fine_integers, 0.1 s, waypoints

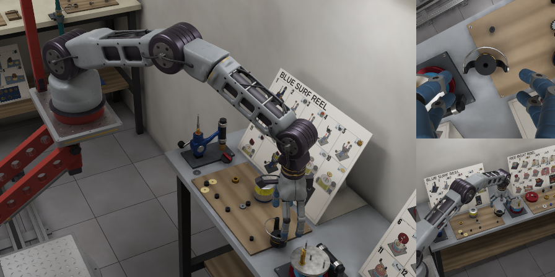R 582 -677 91, 0 1 -100, 39 92 1, 96, tips 19 -56 147, 18 56 147, -18 56 146, -18 -56 146. Base. Camera -119 -1538 1105, 39 72 -58, 88 -47 1
58202,-67730,9108,6241,30767,135,9554,1864,-5556,14674,1842,5597,14659,-1842,5553,14634,-1842,-5589,14647,0,0,0

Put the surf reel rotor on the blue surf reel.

58402,-67680,7836,6409,30733,124,9616,1865,-5641,14712,1842,5609,14601,-1842,5601,14615,-1842,-5575,14675,1,-31,-2
